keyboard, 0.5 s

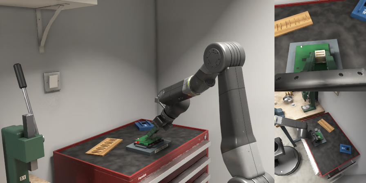R 59 430 1332, -53 75 41, 61 0 79, 27. Base. Camera 492, 0 17 99, 100 3 0

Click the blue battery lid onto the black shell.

> r6 z11
